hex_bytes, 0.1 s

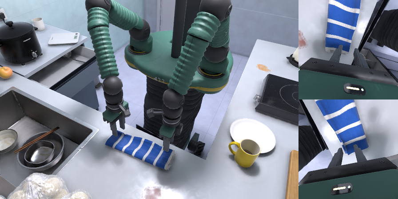R -136 774 625, 0 100 0, -59 0 -80, 39. L 83 762 540, 0 100 0, 43 0 90, 40. Base. Camera 1669, 0 68 73, 100 0 0

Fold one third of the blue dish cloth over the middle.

7FA7F27FE80180073EA6481080182E800800800A3C800800800
